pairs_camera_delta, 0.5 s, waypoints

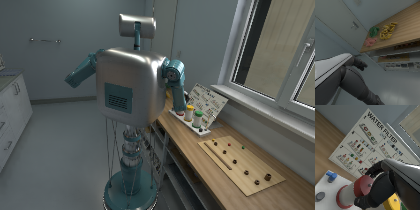R 221 -29 1467, -7 90 42, 96 -6 28, 61, tips 15 9 124, 23 85 126, 5 84 126. L -479 -250 1496, -8 90 43, -38 37 -85, 96, tips 15 12 123, 21 -106 124, 4 -106 125. Base. Camera 741, 8 -90 -43

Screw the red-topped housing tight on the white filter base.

R: position x=-1 y=+0 z=+2 rotation rx=+4.8 ry=-57.9 rz=-26.9 grip=+5 thumb thumb_x=+0 thumb_y=-3 thumb_z=+0 index index_x=+1 index_y=+2 index_z=+0 middle middle_x=+1 middle_y=+4 middle_z=+0 | L: position x=+0 y=+0 z=+0 rotation rx=+0.0 ry=+0.0 rz=+0.1 | base forward=+0 left=+1 turn_left=+0.0
